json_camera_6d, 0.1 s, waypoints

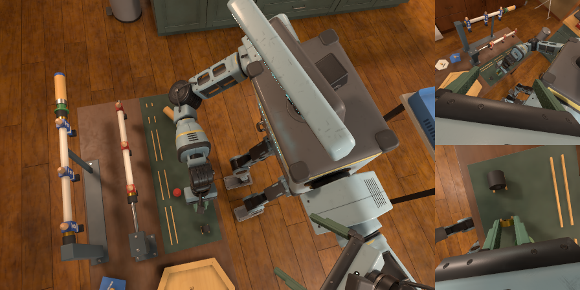R -65 237 1038, -5 66 75, -96 17 -22, 26. L 152 187 501, -61 -25 75, 62 -74 26, 110. Base. Camera 1075, 9 -36 -93
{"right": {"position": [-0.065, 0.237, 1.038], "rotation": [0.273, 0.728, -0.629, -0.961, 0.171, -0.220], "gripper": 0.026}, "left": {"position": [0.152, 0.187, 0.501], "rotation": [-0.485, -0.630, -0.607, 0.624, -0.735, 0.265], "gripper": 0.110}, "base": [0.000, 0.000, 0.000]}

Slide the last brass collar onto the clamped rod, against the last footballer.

{"right": {"position": [-0.064, 0.226, 1.019], "rotation": [0.269, 0.732, -0.626, -0.962, 0.170, -0.214], "gripper": 0.000}, "left": {"position": [0.153, 0.186, 0.501], "rotation": [-0.487, -0.627, -0.608, 0.622, -0.737, 0.262], "gripper": 0.110}, "base": [0.000, 0.000, 0.000]}
